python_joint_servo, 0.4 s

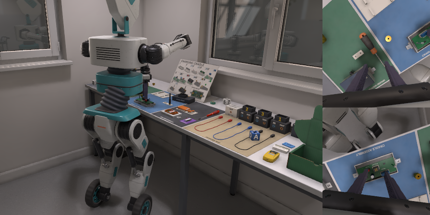R joints 102 15 -118 123 -95 63 -22, 300 -39 61, 2 1 -100, 78 62 2, 55. L joints 81 43 -87 108 83 -89 14, 434 174 97, 0 0 -100, -78 -62 0, 57. Torso joints 329. Base. Camera -1330 -955 614, 85 41 -32, 44 -90 2
right.servo_j([1.781, 0.265, -2.055, 2.151, -1.658, 1.096, -0.377])
right.gripper.move(0.055)
left.servo_j([1.415, 0.747, -1.526, 1.883, 1.441, -1.547, 0.237])
left.gripper.move(0.057)
torso.move(0.329)
base.move(0.000, 0.000, 0.000)

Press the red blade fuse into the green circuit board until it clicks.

right.servo_j([1.803, 0.276, -2.033, 2.165, -1.633, 1.110, -0.382])
left.servo_j([1.414, 0.747, -1.527, 1.884, 1.440, -1.546, 0.237])
